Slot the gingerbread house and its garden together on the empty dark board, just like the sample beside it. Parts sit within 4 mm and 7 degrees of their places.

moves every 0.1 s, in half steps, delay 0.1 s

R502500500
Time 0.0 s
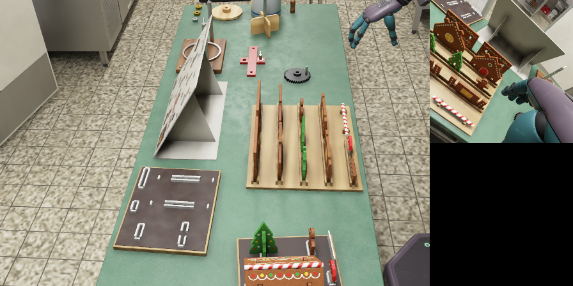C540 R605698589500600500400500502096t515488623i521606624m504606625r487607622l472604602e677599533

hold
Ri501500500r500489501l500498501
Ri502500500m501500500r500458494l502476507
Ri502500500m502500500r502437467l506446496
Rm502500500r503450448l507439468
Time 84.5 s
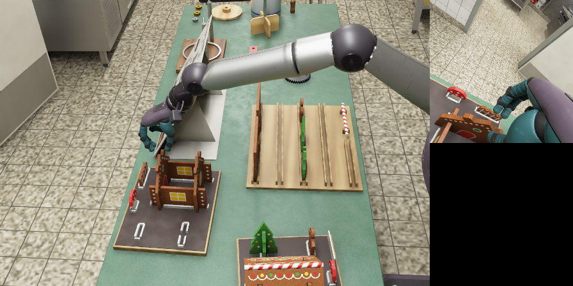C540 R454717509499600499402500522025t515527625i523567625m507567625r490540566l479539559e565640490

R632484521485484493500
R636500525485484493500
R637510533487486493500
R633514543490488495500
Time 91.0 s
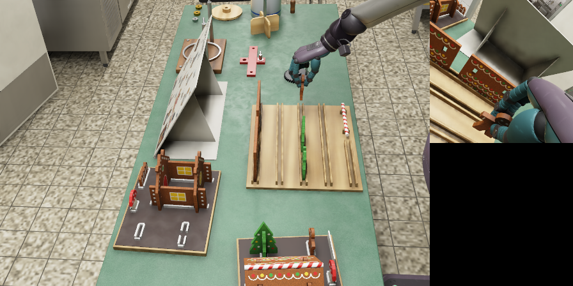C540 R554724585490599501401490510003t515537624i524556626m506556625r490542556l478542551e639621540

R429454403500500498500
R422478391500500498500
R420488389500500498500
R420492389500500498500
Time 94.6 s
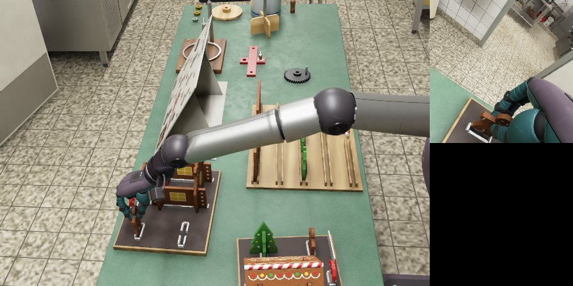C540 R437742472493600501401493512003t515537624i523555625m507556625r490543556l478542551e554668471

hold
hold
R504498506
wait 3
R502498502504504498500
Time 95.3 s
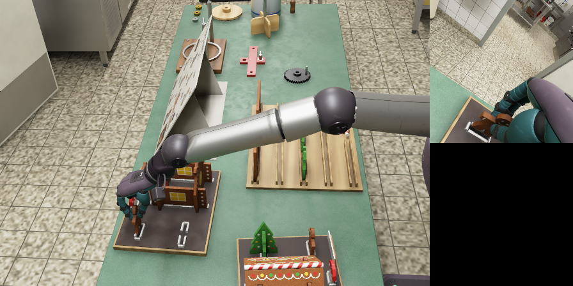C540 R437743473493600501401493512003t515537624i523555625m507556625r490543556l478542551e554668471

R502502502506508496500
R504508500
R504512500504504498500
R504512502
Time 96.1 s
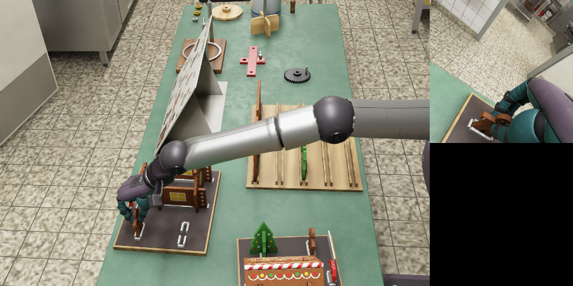C540 R437746473496600504401495515003t515537624i523555625m507556625r490543556l478542551e553673470

hold
R504500502
hold
hold
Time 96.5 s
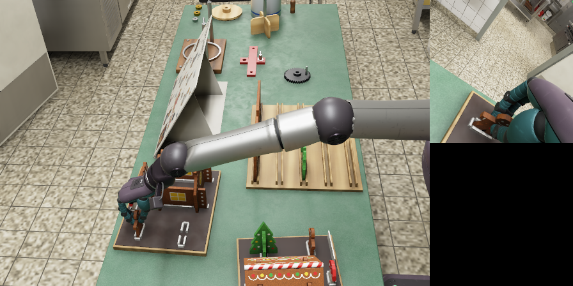C540 R437747473496600504401495515003t515537624i523555625m507556625r490543556l478542551e553673470

Rt501509497i499496499m500495498
Rt500503499i500499499m500498499
Rt500499500i500501500m500501500
Rt500497500i500503500m500503500
Rt500495500i500505500m500505500
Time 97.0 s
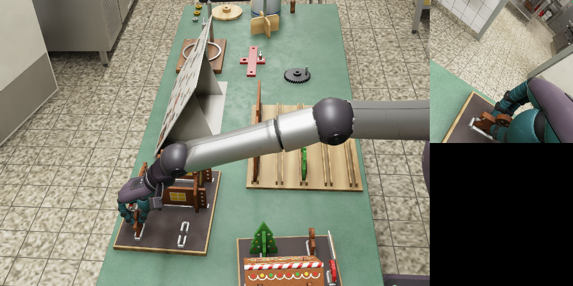C540 R437747473496600504401495515005t515536625i524556625m507556626r490543556l478542551e553673470

Rt500490500i500510500m500511500r500498503l501498502
Rt500492500i500508500m500508500r500497504l500499503
Rt500496500r500500505l501498506
Rr500500503
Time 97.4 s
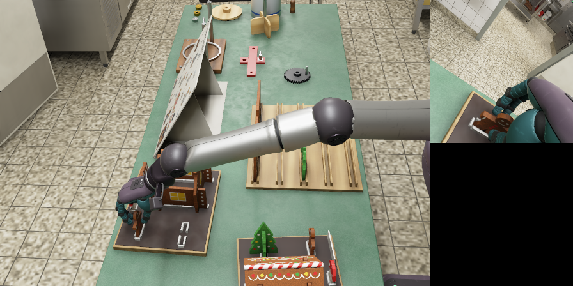C540 R437748473496600504401495515023t515527625i524565625m507566626r490541559l478540553e553673470

Rr500500502l500500503
R502494502r500500502l500500502
R504476502r500500502
R508452501r500500502
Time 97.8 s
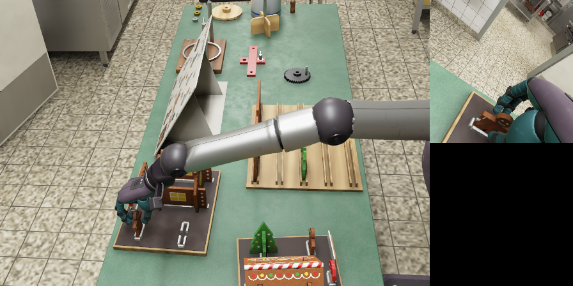C540 R437747473496600504401495515025t515527625i524566625m507567626r490541562l478540558e553673470

R520420503r500500502l501500501
R539404507498498500500m499500500
R569416519496498500500
R596444528496496500500r500499501
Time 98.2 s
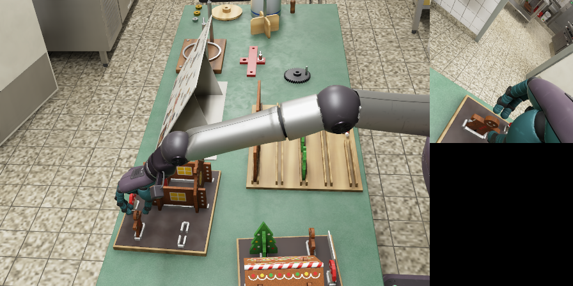C540 R440736473495600504401495515025t515527625i524566625m507567626r490541565l479539559e556662469

R617468534494496500500
R625480538494494500500
R629484541494494498500
R631488545
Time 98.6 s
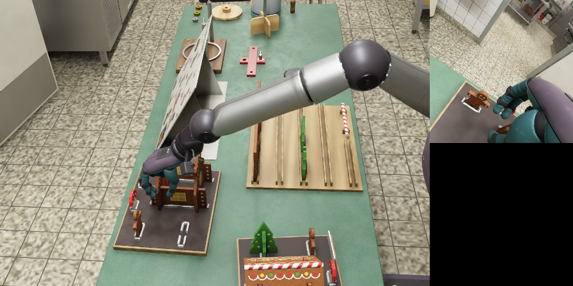C540 R457728478494600501401494513025t515527625i524566625m506567626r490540566l479539559e567638471

R629492547496496498500
R628494552
R626498556498498498500
R624500560498498496500
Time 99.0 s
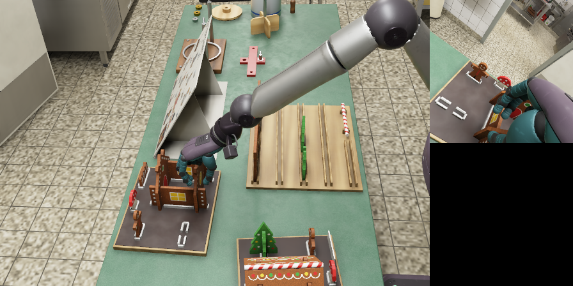C540 R480727486494600498401495510025t515527625i524566625m506567626r490540566l479539559e580622481

R620504562
R619504564500498496500
R617506566
R617508568502500496500
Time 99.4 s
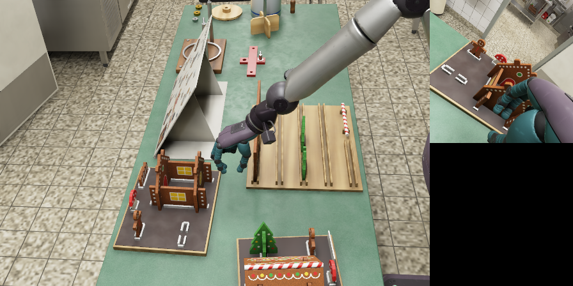C540 R501727496496600498401496509025t515527625i524566625m506567626r490540566l479539559e592613493

R617510570
R615512570502500496500
R613512571
R613512571502500496500
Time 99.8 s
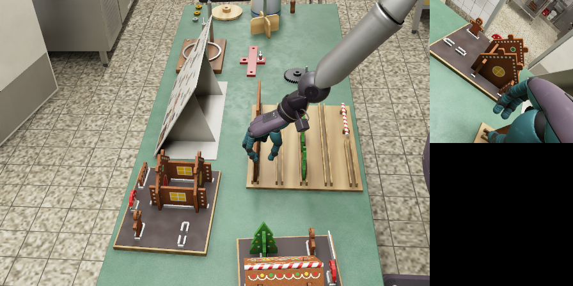C540 R521729508497600499400498509025t515527625i524566625m506567626r490540566l479539559e605609506

R613512571
R611514569502502496500
R590520556
R563526538
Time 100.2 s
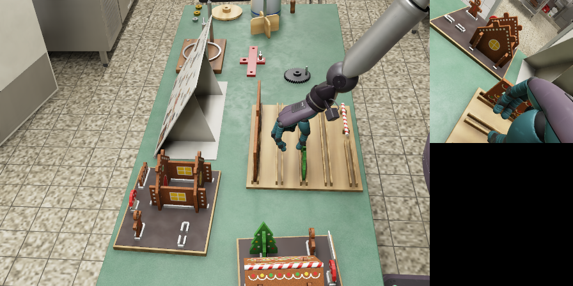C540 R541731520499600500400499509025t515527625i524566625m506567626r490540566l479539559e621609517

R533524520
hold
hold
hold
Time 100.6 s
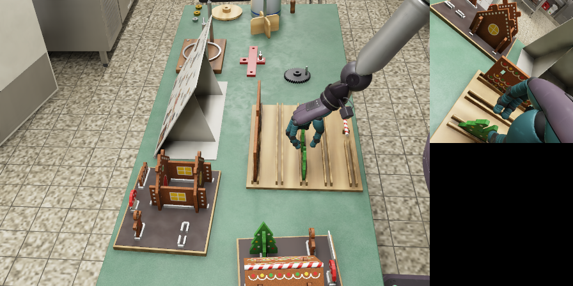C540 R549735525500600500401500510025t515527625i524566625m506567626r490540566l479539559e626611523

hold
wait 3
R500500498
hold
hold
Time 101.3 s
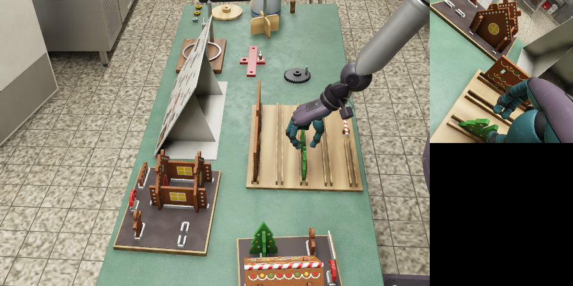C540 R549735525500600500401500510025t515527625i524566625m506567626r490540566l479539559e626611523

hold
R502508500t500504500i500497500m500496500
R502518500t500506500i500496500m500494500
R502528500i500495500
R502532500t500505500i500495500m500494500
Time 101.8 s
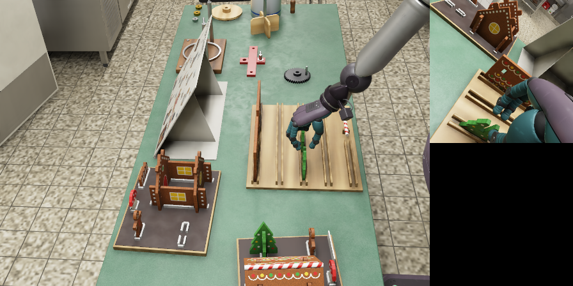C540 R549737524500600500401500510019t515530625i524564625m506563626r490540566l479539559e625611524

R502528500t500505500i500495500m500494500
R502520500t500505500i500495500m500494500
R502512500t500505500i500495500m500494500
Rt500501500i500495500m500496500
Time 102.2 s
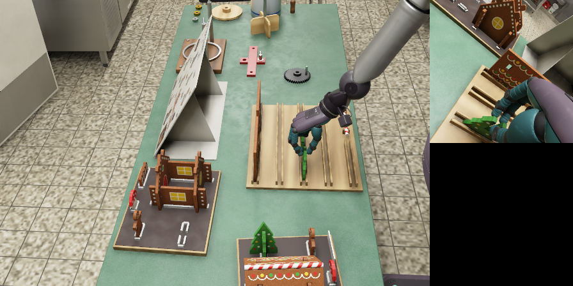C540 R549742525500600500401500510006t515536625i524558625m506556626r490540566l479539559e621614527

Ri500495500m500499499
Rt500504499i500498500m500497499
Rt500511497i499498499m500495498r500500499
Rt501516495i499496498m500493497r500500497l500500497
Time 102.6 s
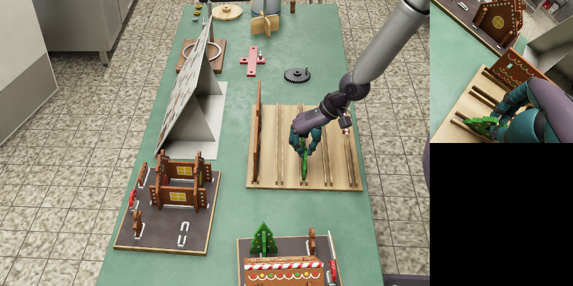C540 R549743525500600500401500510004t515535625i524554626m506555626r490540566l479539559e620614528

Rt502518494i498494497m499492496
R502498500t501516494r500500497
R502492500r500500497l501501498
R502482500i499493497l501501498
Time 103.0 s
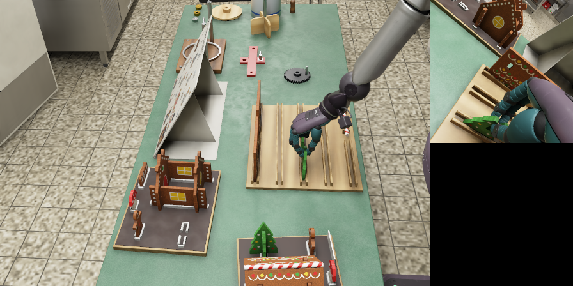C540 R549743525500600500401500510001t515538625i523555625m506554626r490540563l479540556e620614528

R502464500t502515495m500491496r500500497l501501498
R502452500l500500498
R504460500r500501497l500500498
hold
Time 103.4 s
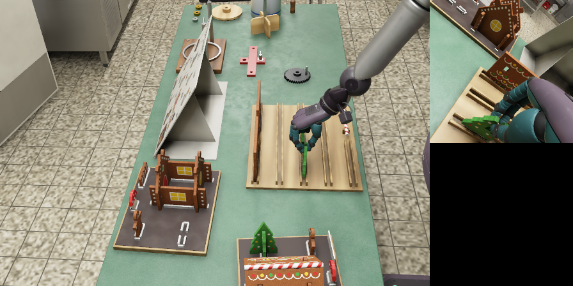C540 R549738525500600500401500510001t515538625i524554625m506554626r490540559l479541554e624612525

Rr500501498l500501498
R500498500
hold
Rr500501499
hold
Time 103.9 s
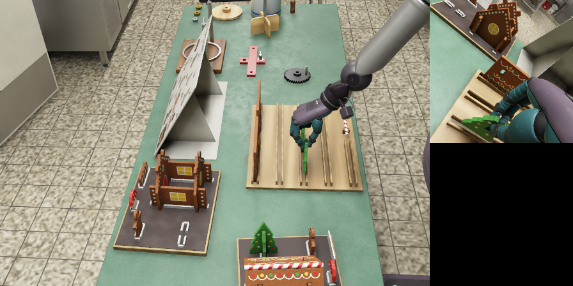C540 R549735525500600500401500510001t515538625i524554625m506554626r490541557l478541551e626610523

R493496490
R476492478500498500500r499502499
R455488457500494500500
R432484436500492500500
R415480422500492502500
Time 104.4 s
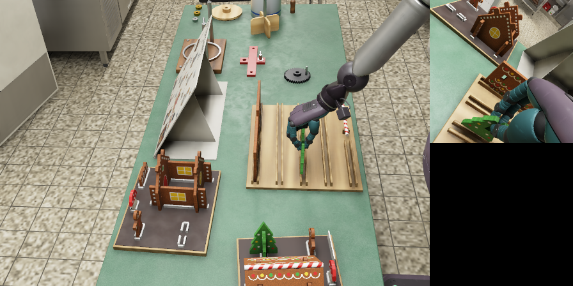C540 R545734522500600500400500509001t515538625i524554625m506554626r490543556l478542551e623610521

R404478414500494502500
R402480412498494502500
R398482413
R396484417500496500500
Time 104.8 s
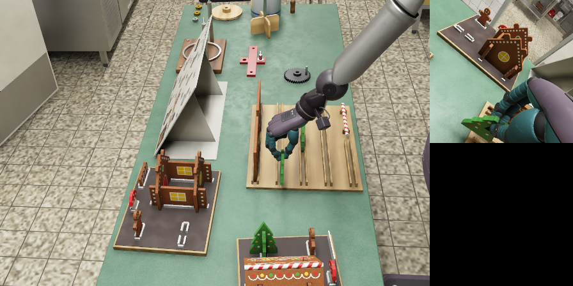C540 R529731508500600499400500505001t515538625i524554625m506554626r490543556l478542551e610609509

R394488419
R392490421
R391494423
R387496427502502502500
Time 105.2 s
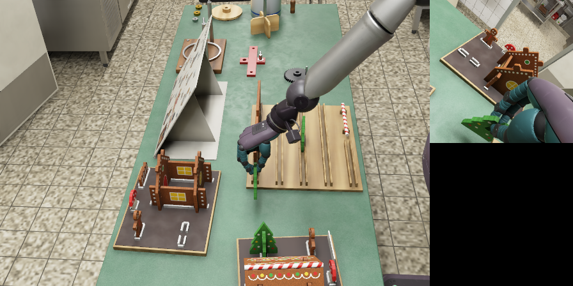C540 R510729494500600499400500503001t515538625i524554625m506554626r490543556l478542551e596611494

R385500430504504500500
R383502432504506500500e429558397
R383504434504508500500e429568403
R384508438502508500500e432576412
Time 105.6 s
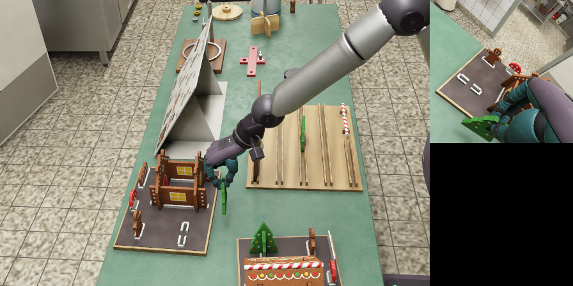C540 R490729482501600501400501505001t515538625i524554625m506554626r490543556l478542551e583619478

R388510439502508500500e435584426
R406520450502506500500e442582444
R438532466
R469534484
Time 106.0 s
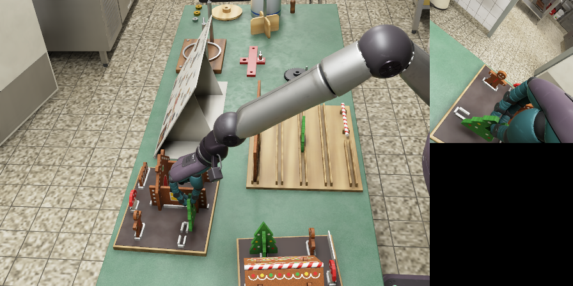C540 R470731471502600502400502510001t515538625i524554625m506554626r490543556l478542551e572632465

hold
R498506500
hold
hold
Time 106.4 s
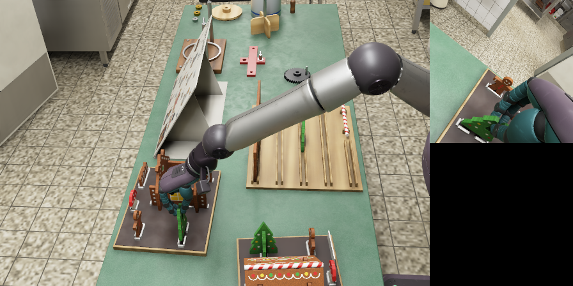C540 R465736469502600502401502510001t515538625i524554625m506554626r490543556l478542551e568638463

hold
hold
hold
R502498504
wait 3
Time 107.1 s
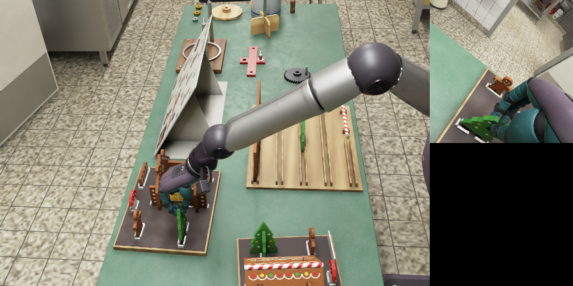C540 R465736469502600502401501510001t515538625i524554625m506554626r490543556l478542551e568638463

R504500502t500515495i499494498
R504504502
R502510502502500500500
R502512502
R502514502
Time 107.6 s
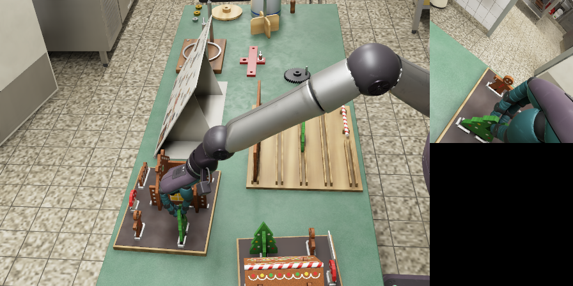C540 R465737469502600503401502510001t515538625i524555625m506554626r490543556l478542551e568638463

R502514502
R502516502
R502514502
R502510502
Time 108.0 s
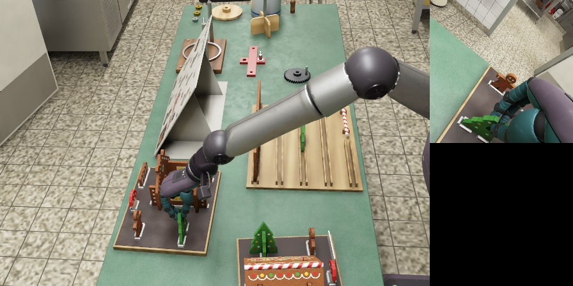C540 R465740469502600503401502510001t515538625i524555625m506554626r490543556l478542551e567640462

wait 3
Rt500508498i499497499m500496498
Rt501500500i500499500m500499500
Rt500498500i500502500m500502500
Rt500496500i500504500m500504500
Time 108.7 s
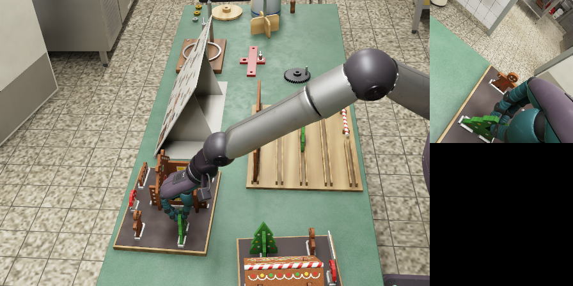C540 R465741469502600503401501510003t515537625i524555626m506554626r490543556l478542551e566641462

Rt500491499i500512500m500513499r500499502l500499502
Rt500489499i500512500m500513499r501496503l500499504
Rt500493499i500507500m500508499r500499505l500499503
Rt500498500r500499503l501499505
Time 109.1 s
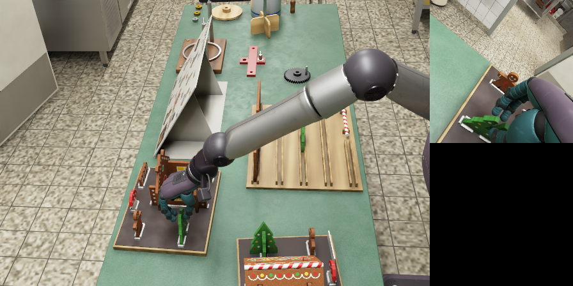C540 R465741469502600503401502510021t515529624i524565625m506565626r490542558l478541553e566641462

Rr500501505
Rr500499505l501499504
R502486502m500499500r500499504l500500502
R502466502r500500502l500500501
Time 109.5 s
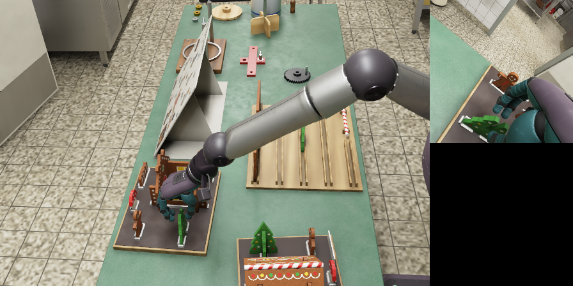C540 R465741469502600503401502510026t515527624i524567625m506567625r490541563l479539558e566641462

R513440511502500500500r500500501
R530424526504500500500
R553430549508502501500
R577456569512504501500
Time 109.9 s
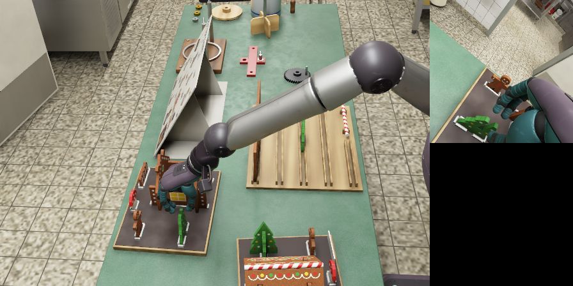C540 R467733471502600504401501510025t515527624i524567625m506567625r490540566l478539559e570635463

R590484586514504499500
R591498596514502499500
R583500605512502499500
R576500611510500499500
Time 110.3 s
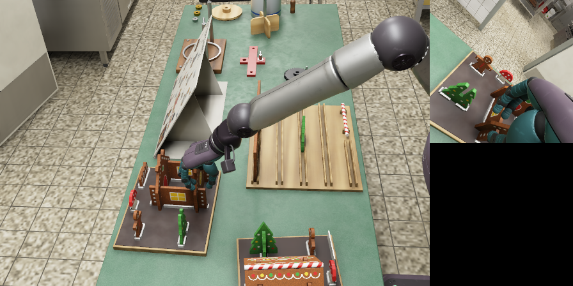C540 R481728484502599512401500512025t515527624i524567625m506567625r490540566l478539559e579625465

R568498616510500499500
R560498620510500499500
R556496620508500499500
R552496623508500499500
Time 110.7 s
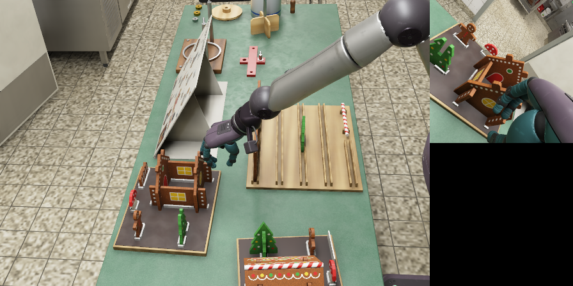C540 R493728504502598518401500512025t515527624i524567625m506567625r490540566l478539559e584618475

R549496625
R547496625506498500500
R545496627506498500500
R545494627506498500500
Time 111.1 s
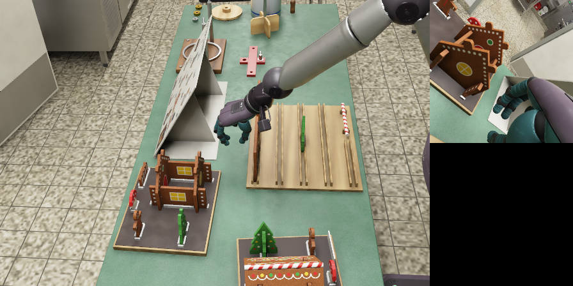C540 R502728525502598522401499512025t515527624i524567625m506567625r490540566l478539559e588616491

R543494625506500500500
R543494625506500500500
R543494625506498500500
R545494627506498500500
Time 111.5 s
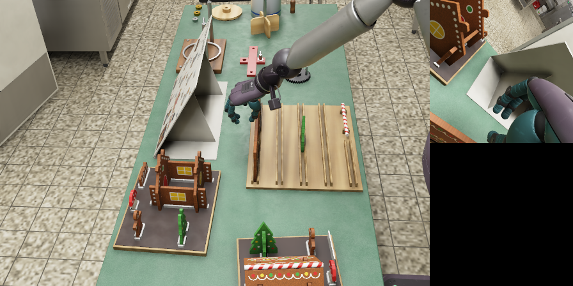C540 R509727548502597526401500511025t515527624i524567625m506567625r490540566l478539559e594616507

R545494625506498500500
R542496623506500500500
R537502606504500500500
R527514580504500500500
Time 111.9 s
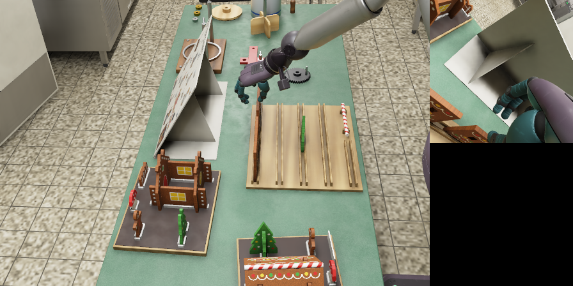C540 R517726570503596529401500510025t515527624i524567625m506567625r490540566l478539559e602618523

R517518547
R507512522
hold
hold
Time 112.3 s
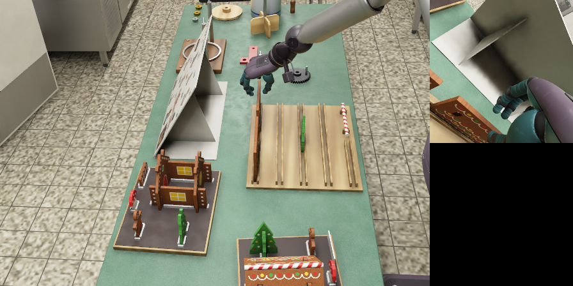C540 R520729581503595531401500510025t515527624i524567625m506567625r490540566l478539559e605622531

hold
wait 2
R502498496
R502498494
hold
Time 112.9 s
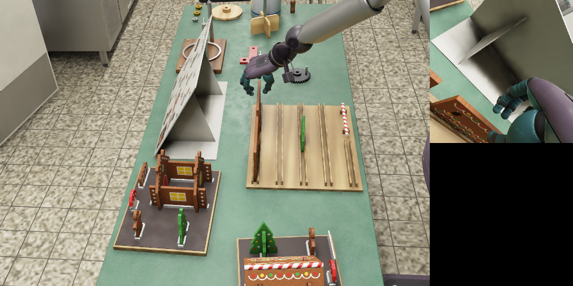C540 R520729581503595531401500510025t515527624i524567625m506567625r490540566l478539559e605622531

hold
hold
R502512502t500505500i500495500m500495500
R503526508
R505540512t500505500i500494500m500495500
